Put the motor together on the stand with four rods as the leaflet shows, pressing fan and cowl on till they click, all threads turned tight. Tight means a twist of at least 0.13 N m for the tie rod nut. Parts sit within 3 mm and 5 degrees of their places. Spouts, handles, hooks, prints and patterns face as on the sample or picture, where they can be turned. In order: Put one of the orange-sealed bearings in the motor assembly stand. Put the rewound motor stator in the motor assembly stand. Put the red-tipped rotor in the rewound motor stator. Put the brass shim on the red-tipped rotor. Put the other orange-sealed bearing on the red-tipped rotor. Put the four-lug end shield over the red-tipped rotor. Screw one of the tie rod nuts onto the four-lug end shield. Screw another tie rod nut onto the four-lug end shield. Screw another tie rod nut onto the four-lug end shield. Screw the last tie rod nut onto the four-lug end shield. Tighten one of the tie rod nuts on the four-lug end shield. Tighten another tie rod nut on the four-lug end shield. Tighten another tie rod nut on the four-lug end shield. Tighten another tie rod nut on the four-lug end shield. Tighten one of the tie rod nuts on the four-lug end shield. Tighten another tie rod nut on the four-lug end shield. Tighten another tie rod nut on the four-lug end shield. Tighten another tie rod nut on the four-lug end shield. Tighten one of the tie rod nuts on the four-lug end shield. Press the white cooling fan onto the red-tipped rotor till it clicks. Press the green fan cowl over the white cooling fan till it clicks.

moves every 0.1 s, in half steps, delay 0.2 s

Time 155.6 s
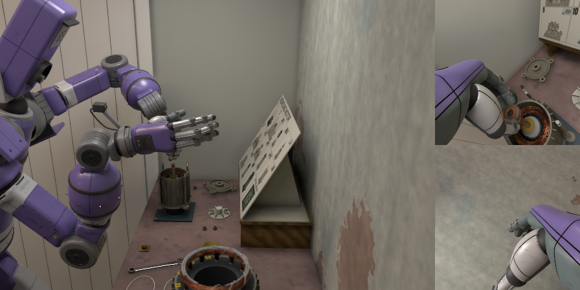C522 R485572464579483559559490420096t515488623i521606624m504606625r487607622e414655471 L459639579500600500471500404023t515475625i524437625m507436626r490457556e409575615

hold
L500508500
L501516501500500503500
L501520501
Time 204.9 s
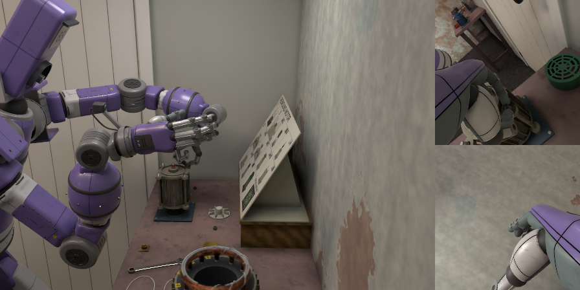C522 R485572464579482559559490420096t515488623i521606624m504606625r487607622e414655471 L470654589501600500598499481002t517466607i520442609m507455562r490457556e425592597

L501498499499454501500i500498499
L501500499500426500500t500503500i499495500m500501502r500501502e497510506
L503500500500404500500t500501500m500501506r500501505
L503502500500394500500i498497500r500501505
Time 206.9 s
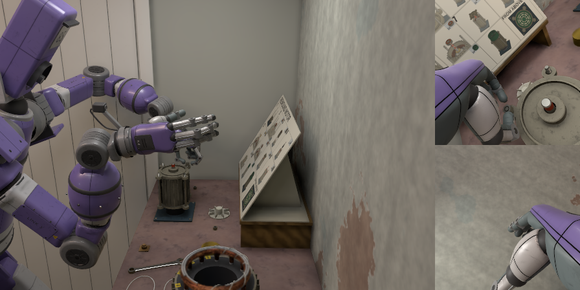C522 R485572464579483559559490420096t515488623i521606624m504606625r487607622e415655471 L471653590500600500403500525009t517470606i518436608m507456574r490460566e385587634

L499500501499398499500
L500500500501394499500e572488459
L500500500500394500500
L499500499500394500500
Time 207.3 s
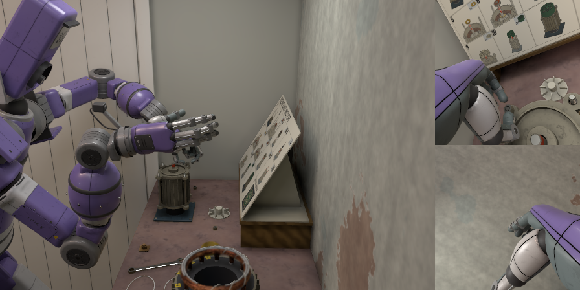C522 R485572464579483559558490419096t515488623i521606624m504606625r487607622e415655471 L470653590500600499410500457009t517470607i518436608m507456574r490460566e391589631

L496506498500392503500e579502438
L497500497500392503500
L497500497500392503500e565504435
L497500497501408501500e551488441
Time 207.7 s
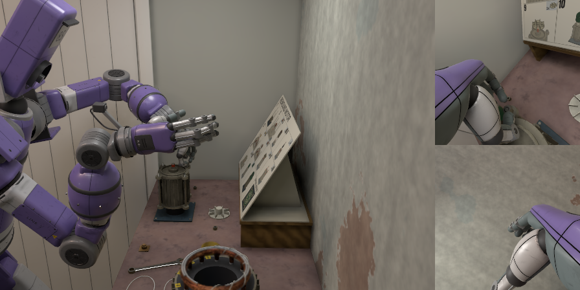C522 R485572464579483559559490419096t515488623i521606624m504606625r487607622e414655472 L470653590501600499467500406009t517470607i518436608m507456574r490460566e407588620

L497500497501430501500e537478451
L500498497500462500500
L500500500499486501500
hold
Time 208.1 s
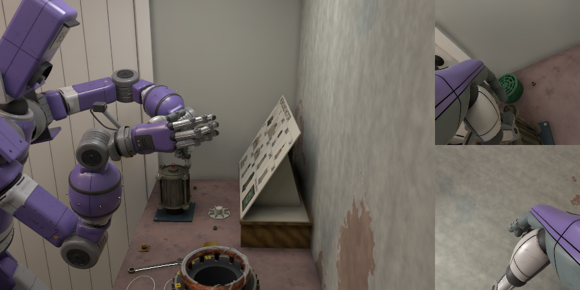C522 R485572464579483559558490419096t515488623i521606624m504606625r487607622e415655471 L470653590501600500526500403009t517470607i518436608m507456574r490460566e418586608

hold
L500502500t500498500i500502500
L500504500500498500500t500495500i501505500
L500504500500496500500i501505500
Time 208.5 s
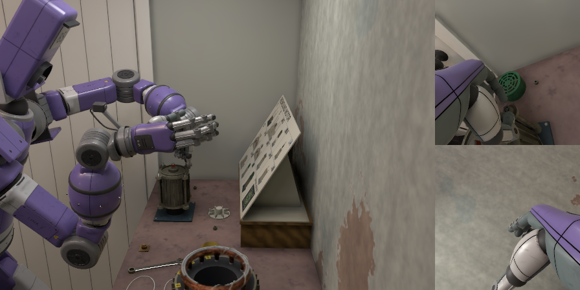C522 R485572464579482559559490420096t515488623i521606624m504606625r487607622e415655471 L470653590501600500529499404009t517470606i518436608m507456574r490460566e418586607

L500504500500496500500i501505500
L500504500500494500500t500503500i500505500
L499504501500498500500i500505500e502494496
L500504503500520500500t500500499i500501499
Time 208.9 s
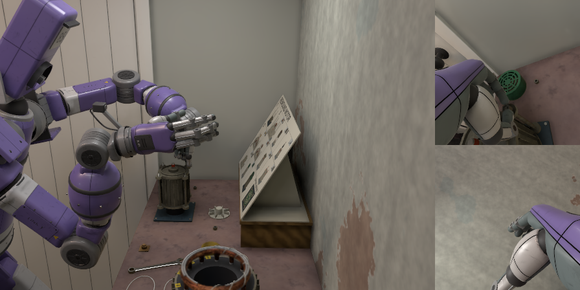C522 R485572464579482559559490419096t515488623i521606624m504606625r487607622e415655471 L470653589501600500532499405002t517466607i519441608m507456574r490460566e419587607

L501500501500546500500t501495498i501503497m500500498r500500498
L501502501501576499500t501492497i501505496m500500497r500500497
L501498501501598499500i501506497m500500497e453480550
L503498503500606500500t500492497i501508497m500500497r500500497
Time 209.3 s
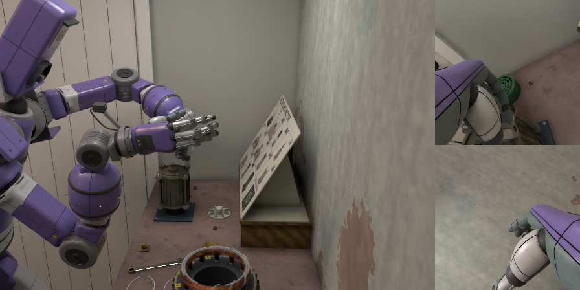C522 R485572464579482559559490420096t515488623i521606624m504606625r487607622e414655472 L470654590500600500510500400002t518467606i519443607m507456573r490460565e417585609

L503498503500608500500m500500497r500500497
L503500503500610500500t500492496m500500497
L501500501500606500500m500500497r500500497e421506559
L501500501500606500500
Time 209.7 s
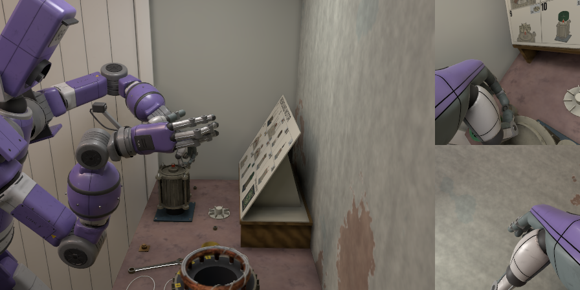C522 R485572464579483559559490420096t515488623i521606624m504606625r487607622e413655472 L470654590500600500436500423002t518467607i518444608m507456569r490460561e405583621

L501500501500606500500m500500497r500499497
L501500501500598500500e448506530
L501500501499584499500m500500497r500499498
L501500501499576499500
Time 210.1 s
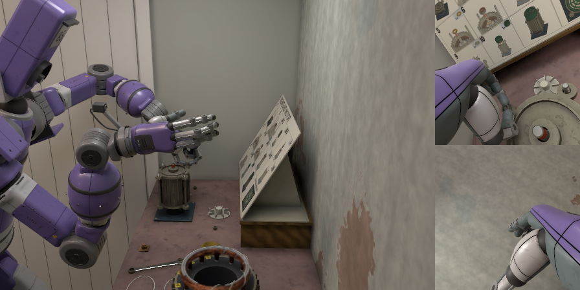C522 R485572464579482559559490420096t515488623i521606624m504606625r487607622e414655471 L471654590500600501400500491002t518466607i518443608m507456566r490459558e390585631

L503500503500570500500
L503500503500568500500m500499499r500499499
L504500502499570501500
L504500502499576501500
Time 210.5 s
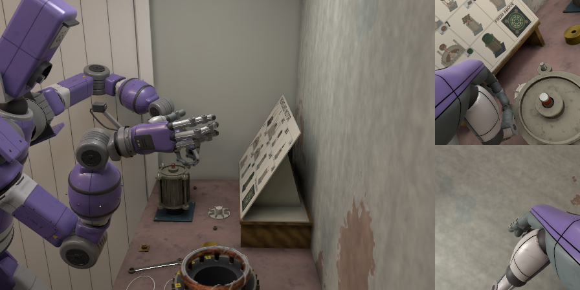C522 R485572464579482559559490420096t515488623i521606624m504606625r487607622e414655471 L471654590500600501411500545002t518466607i518443608m507456564r490458556e385586633

L503500500499580501500
L503500500499590501500
L503500500499598501500e573520458
L501500499499604501500
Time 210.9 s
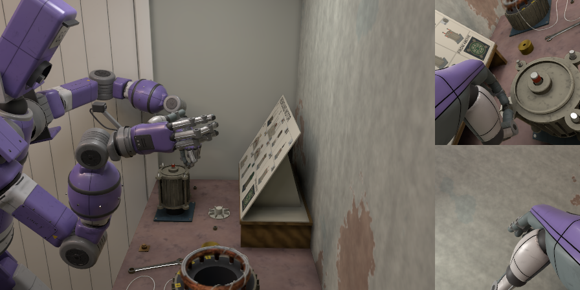C522 R485572464579483559559490419096t515488623i521606624m504606625r487607622e414655471 L471654589501600501451499587002t518466606i518443608m507455563r490457556e391591631

L501500499499606501500e587512432
L501500499500608503500
L500500500501608501500
L499502499501610501500e575502410
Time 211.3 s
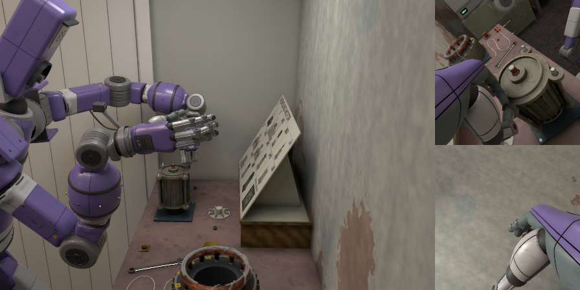C522 R485572464579482559558490419096t515488623i521606624m504606625r487607622e414655472 L471654589502600500525500597002t518466606i518443609m507455563r490457556e407594620

L497502500503610503500
L497502500503610503500
L499502501501608501500e527490450
L499502501501598501500
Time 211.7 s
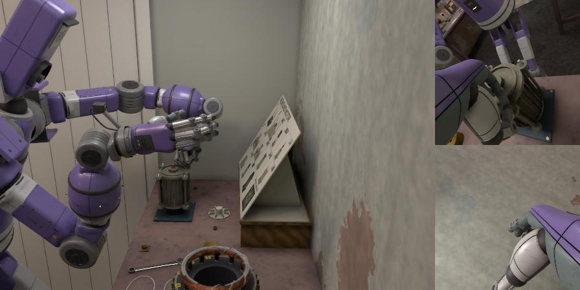C522 R485572464579482559558490419096t515488623i521606624m504606625r487607622e414655472 L470654588501600500587499549001t518466606i518443609m507455563r490457556e422595603

L499502501503578500500
L499502501503548500500
L500502500501520501500i502509494r500499500
hold
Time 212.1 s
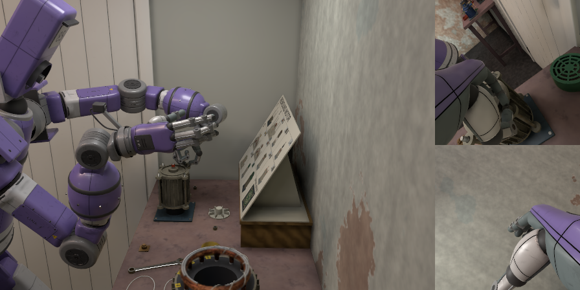C522 R485572464579482559559490420096t515488623i521606624m504606625r487607622e414655472 L470654589501600500599499486002t517466606i518443609m507455563r490457556e425593597

hold
L501500501500500500500
hold
hold
Lt500497499i501505498
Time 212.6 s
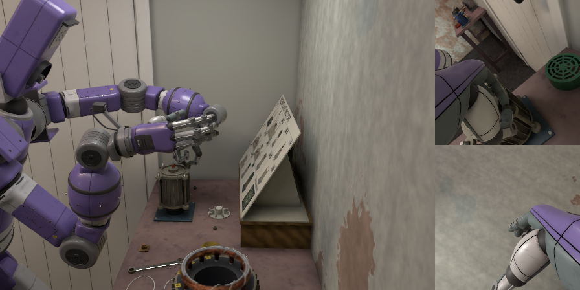C522 R485572464579482559559490420096t515488623i521606624m504606625r487607622e414655471 L470654589501600500598499482002t517466606i518443609m507455563r490457556e425592597

L500498500t501500500i500501500
L500496500t500501500i500499500
L500494500500496500500t500502500i500498500
L500494500500476500500t500503499i500498499
L501498499500452500500t500503500i500497500
L503502500499426499500t500503500i499495499m500501503r500501503e497510508
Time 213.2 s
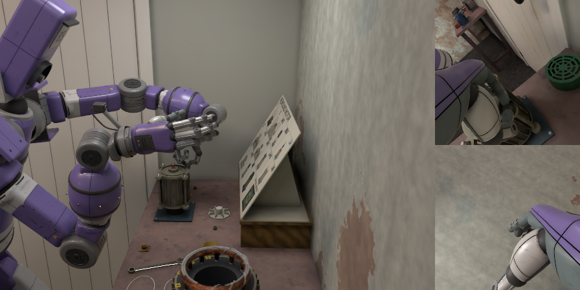C522 R485572464579483559559490420096t515488623i521606624m504606625r487607622e414655471 L470653589501600500598499483004t517467606i518441609m507455563r490457556e425592597

L503502500499404499500t500501501m500501507r500503506
L503500500499394501500m500502507r500503507
L503500500497392500500m499500506r500502506e459504564
L503498503499392499500m499500504r500500504
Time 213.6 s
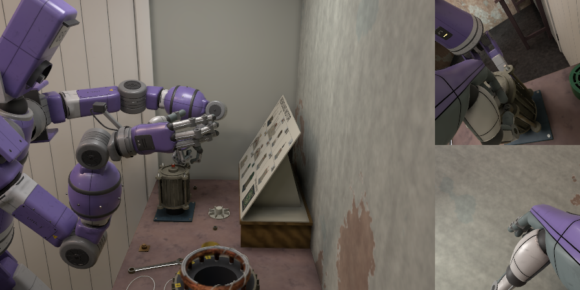C522 R485572464579483559559490420096t515488623i521606624m504606625r487607622e414655471 L470653589501600501594499534009t517470606i518436608m507456566r490458559e424594599

L500498503499390499500m500500503r500500503e430490589
L501500501497392500500m500500502
L501498501497390500500
L500500503499392499500e410484568
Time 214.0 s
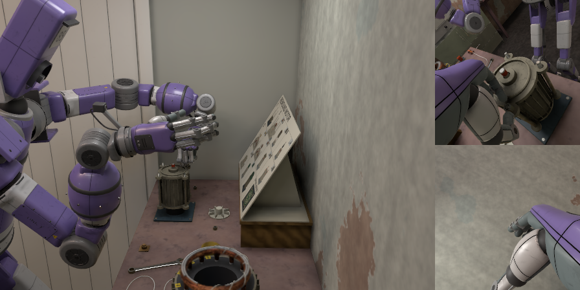C522 R485572464579482559559490420096t515488623i521606624m504606625r487607622e414655471 L471653589501600501540499592009t517470607i518435608m506457573r490460565e413594614

L500498503499392499500
L499498501497402497500
L499500501500412497500e444474528
L499500501499420499500
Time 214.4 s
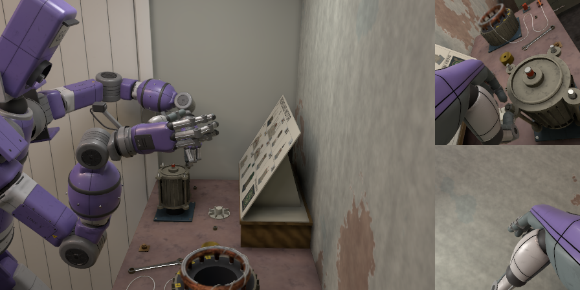C522 R485572464579482559559490420096t515488623i521606624m504606625r487607622e414655471 L471653590499600501462499593009t517470607i518435608m506457574r490460566e396591629

L497500500499428499500
L497500500499430499500e481492509
Re503502500 L499500499497430500500e489512505
L499500501499424501500e499524501
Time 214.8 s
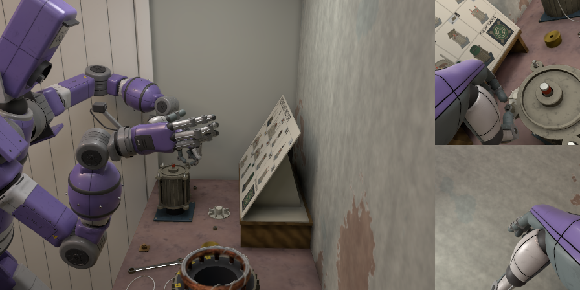C522 R485572464579482559559490420096t515488623i521606624m504606625r487607622e414655471 L471653590500600501416500554009t517470607i517435608m506457574r490460566e386586633

L500498503500416500500
L500500503501410499500
L501498501500400497500
L500500500499394499500e572488459
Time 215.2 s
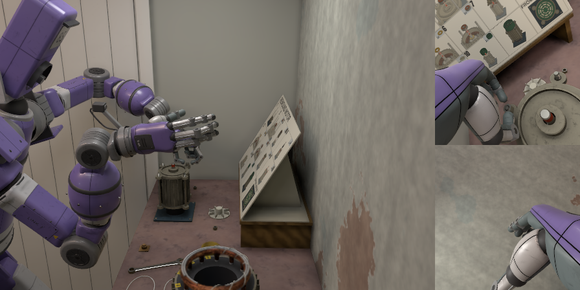C522 R485572464579483559559490419096t515488623i521606624m504606625r487607622e415655471 L470653590499600500400499502009t517470607i517435608m506457574r490460566e386589633

L499500499500390500500
L499500499501388501500e588488436
L497502500500390503500
L499502499500388503500
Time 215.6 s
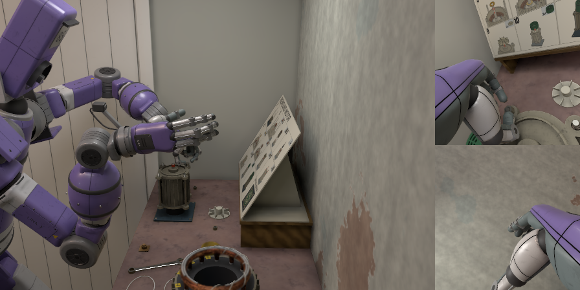C522 R485571464579482559558490419096t515488623i521606624m504606625r487607622e414655472 L470653590501600499427500431009t517470607i517435608m506457574r490460566e399587626

L497504497500390503500e564504434
L496502496500402503500e554482435
L497498497501424501500e537474449
L499498499500452500500
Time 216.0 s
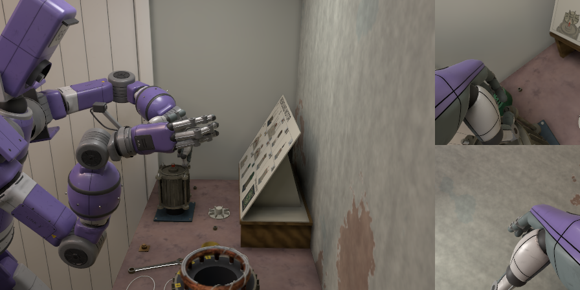C522 R485572464579483559558490419096t515488623i521606624m504606625r487607622e414655472 L470653590501600499500499400009t517470607i517435608m506457574r490460566e414588612

L501498499500478500500e510494485
hold
hold
hold
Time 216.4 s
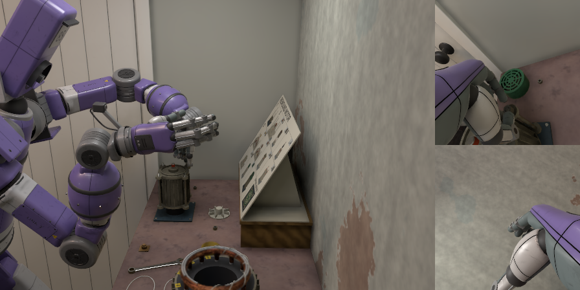C522 R485572464579482559559490419096t515488623i521606624m504606625r487607622e414655472 L470653590501600500538500408009t517470607i517435608m506457574r490460566e420585605

L499502501t500495500i500505500
L499504501
L500504500i501505500
L500504500t500503500i501505500
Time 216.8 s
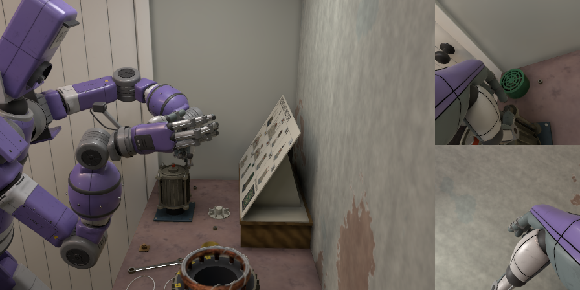C522 R485572464579482559559490420096t515488623i521606624m504606625r487607622e415655471 L470653590501600500538500408007t517469607i518436608m506457574r490460566e420585605

L499506501i501505500
L499504501500504500500t500503500i500505500
L500502500500522500500t500499499i500501499
L503500500500546500500t501495498i501503497m500500499r500500498
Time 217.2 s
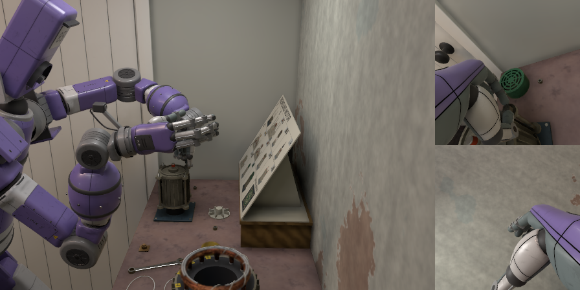C522 R485572464579482559559490420096t515488623i521606624m504606625r487607622e415655471 L470654590501600500538500408004t517469607i519443608m506457574r490460566e420585605

L501500501500574500500t501493497i501506496m500500497r500500497e469480535
L503500503500596500500t501493497i501507496
L503498503501608499500t500493497i501508496m500500497r500500497
L503500503501608499500m500500497r500500497e435490562
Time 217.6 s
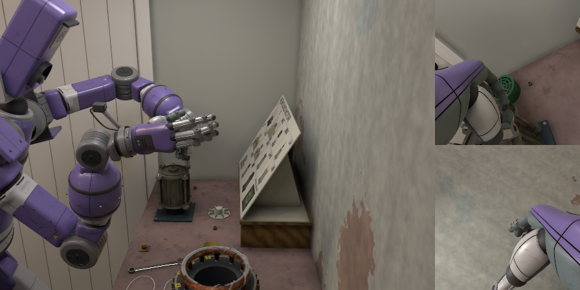C522 R485572464579482559559490420096t515488623i521606624m504606625r487607622e414655471 L470654590500600500507500400002t518467606i519443607m506457573r490460564e416583609

L503500503500608500500m500500497
L503500503500608500500m500500497r500500497
L503500500500608500500
L501500501500606500500m500500497r500499497
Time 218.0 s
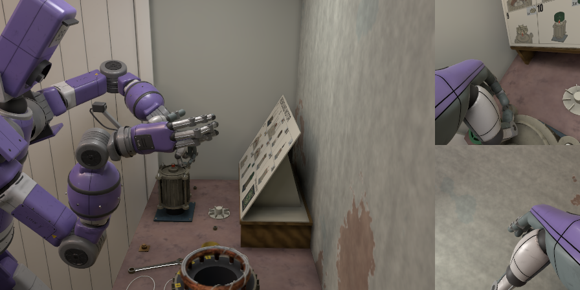C522 R485572464579482559559490420096t515488623i521606624m504606625r487607622e414655472 L470654590501600500433500426001t518467607i518444608m506457569r490460561e403581622

L501500501500596500500
L501500501500584500500
L501500501499580501500m500499498r500499499
L501500501499572501500
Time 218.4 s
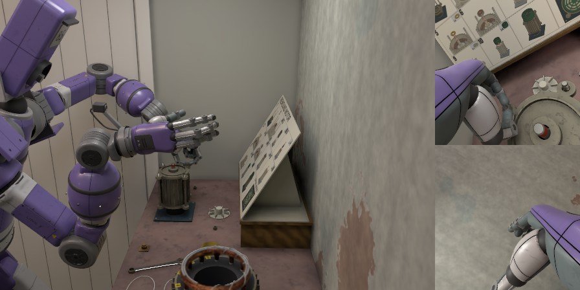C522 R485572464579483559559490420096t515488623i521606624m504606625r487607622e414655472 L471654590500600501400500493001t518466606i518443608m506457565r490459557e388585632

L504500502500570500500
L504500502500570500500m500499499r499499499
L503500500499576501500
L503500500499580501500
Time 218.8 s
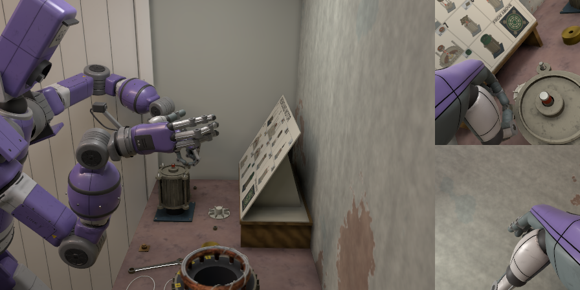C522 R485572464579483559559490420096t515488623i521606624m504606625r487607622e414655472 L471654590500600501412500547002t518466606i518443608m506456563r490458557e386587633

L503500500497584500500
L501500499499596501500
L501500499499604501500e581514448
L501500499500610503500
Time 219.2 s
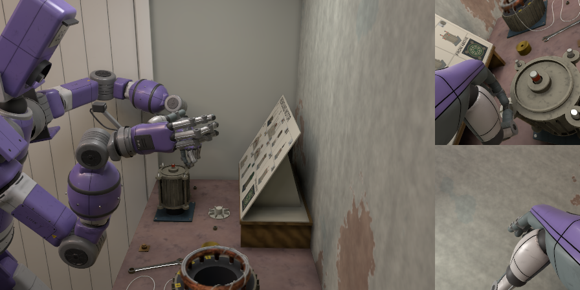C522 R485572464579482559559490419096t515488623i521606624m504606625r487607622e414655472 L471654589501600501454499589002t518466606i518443608m506455563r489457556e393591630

L499500499500610503500
L499500499500610503500
L499500499500608503500e577506410
L497502500501608501500
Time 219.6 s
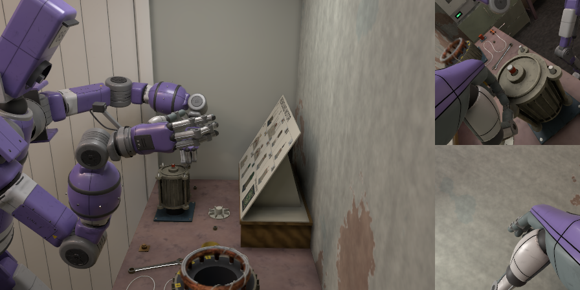C522 R485572464579482559558490419096t515488623i521606624m504606625r487607622e414655472 L471654589502600501531499595002t518466606i518443608m506455563r489457556e410595617

L499502501503608503500e549494423
L497502503503606503500
L497502503501596501500
L499502501501576501500
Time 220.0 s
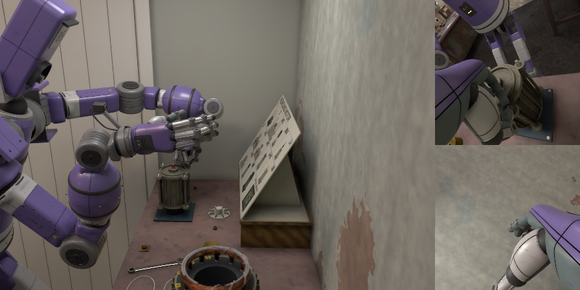C522 R485572464579482559558490419096t515488623i521606624m504606625r487607622e414655472 L470654588502600499590499544002t518466606i518443608m506455563r489457556e423595601

L499502501501548501500
L501500501501520501500
hold
L501502501500500500500
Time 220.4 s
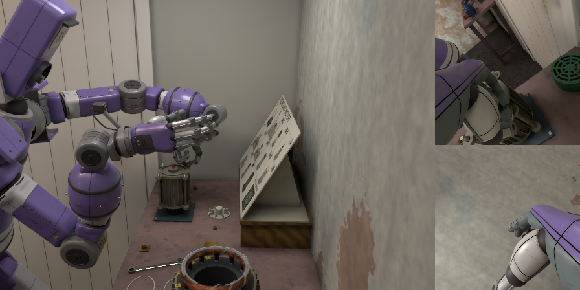C522 R485572464579482559559490420096t515488623i521606624m504606625r487607622e415655472 L470654589501600500599499489002t517466606i518443608m506455563r489457556e425593597

hold
hold
L500500500t501497499i501505498
L500498500t501500500i500501500
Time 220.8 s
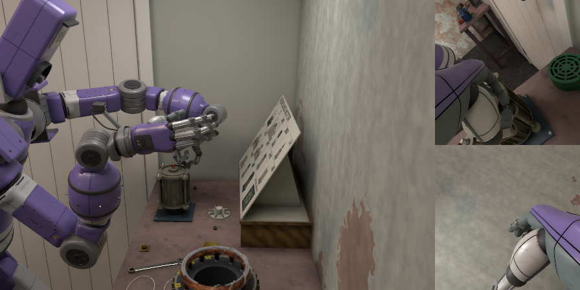C522 R485572464579482559559490420096t515488623i521606624m504606625r487607622e415655471 L470654589501600500599499486002t517466606i518443608m506455563r489457556e425593597

L501496501t500501500i500499500
L500494500500494500500t500502500i500498500
L501496499500476500500t500503500i500498499e502496496
L501498499500454500500t500503500i500497500
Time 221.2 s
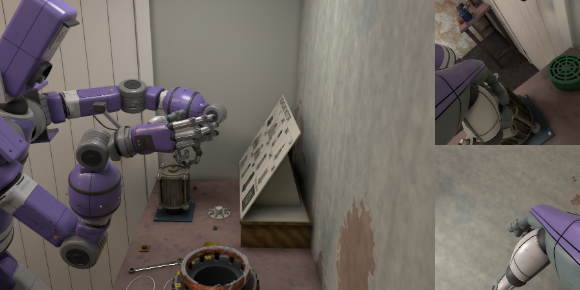C522 R485572464579483559559490420096t515488623i521606624m504606625r487607622e415655471 L470653589501600500599499487003t517466606i518441609m506455563r489457556e425593597

L501500499500426500500t500503500i499495499m500501505r500502504
L501502499499404501500t500501500m500501506r500501505
L503500500497392500500m500500506r501501505e472508549
L503500500499392499500m500500506r501501506
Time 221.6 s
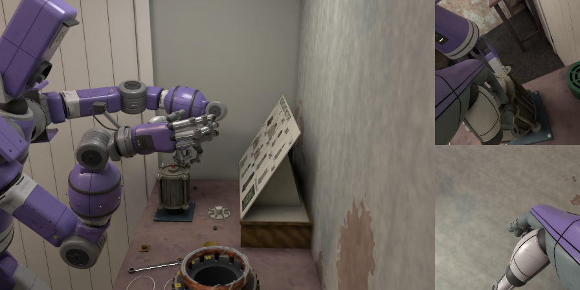C522 R485572464579482559559490420096t515488623i521606624m504606625r487607622e414655471 L470653589501600501596499528008t517470606i518437608m506456565r489458558e425594598

L501500501499392499500m500501505
L501500501497392500500m500501504r500501504e427494586
L501498504497392500500m500500502
L500498503499390499500
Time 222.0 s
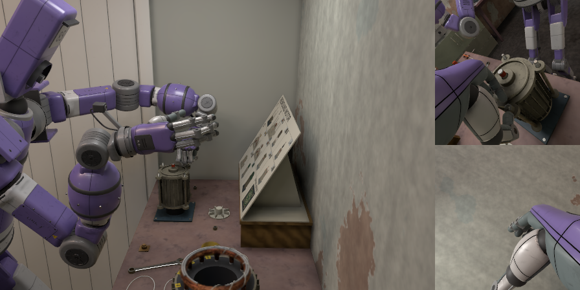C522 R485572464579482559559490420096t515488623i521606624m504606625r487607622e414655471 L471653589501600501546499589009t517470606i518436608m506456573r490460565e416595611

L501498501499392499500e409486567
L500500503497394497500
L499500501497402497500e428480541
L499500501499412499500
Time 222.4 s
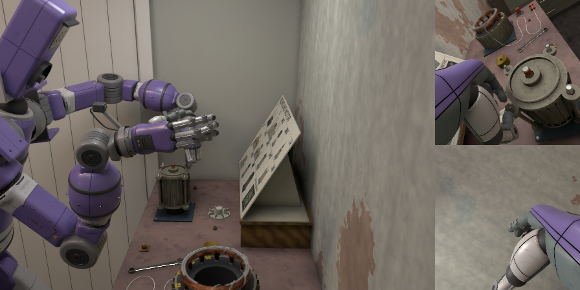C522 R485572464579482559559490420096t515488623i521606624m504606625r487607622e414655471 L471653590500600501468499595009t517470606i518436608m506456574r490460566e399593627

L499500501499418499500
L497500500499424499500
L497498497499428499500
Re499500501 L499498499499432499500e493508504
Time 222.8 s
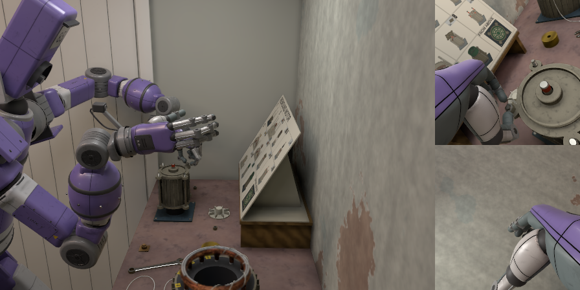C522 R485572464579482559559490420096t515488623i521606624m504606625r487607622e415655471 L471653590500600501417500556009t517470606i518436608m506456574r490460566e387589633

L501500501499438499500
L501502504500452500500
L501498501500476500500
hold
